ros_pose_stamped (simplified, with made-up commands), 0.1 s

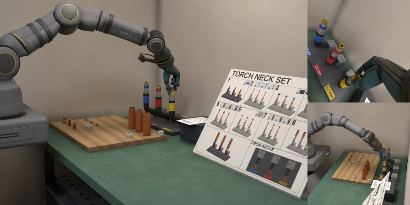R 679 7 159, -1 0 -100, 96 26 -1, 4, tips 13 27 104, 14 51 105, 5 38 53. Base. Camera -169 -1265 396, 51 84 -18, 86 -52 1
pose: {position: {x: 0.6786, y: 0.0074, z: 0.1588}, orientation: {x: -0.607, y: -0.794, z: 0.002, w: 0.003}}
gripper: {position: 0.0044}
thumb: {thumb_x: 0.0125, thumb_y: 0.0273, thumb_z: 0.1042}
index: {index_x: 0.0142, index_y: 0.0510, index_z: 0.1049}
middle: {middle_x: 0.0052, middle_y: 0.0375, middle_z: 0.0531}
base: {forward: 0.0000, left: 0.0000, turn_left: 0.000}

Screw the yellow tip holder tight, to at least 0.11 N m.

pose: {position: {x: 0.6798, y: 0.0030, z: 0.1605}, orientation: {x: -0.635, y: -0.773, z: 0.001, w: -0.002}}
gripper: {position: 0.0000}
thumb: {thumb_x: 0.0213, thumb_y: 0.0635, thumb_z: 0.0830}
index: {index_x: 0.0200, index_y: 0.0190, index_z: 0.0859}
middle: {middle_x: 0.0052, middle_y: 0.0376, middle_z: 0.0531}
base: {forward: -0.0002, left: -0.0001, turn_left: 0.000}
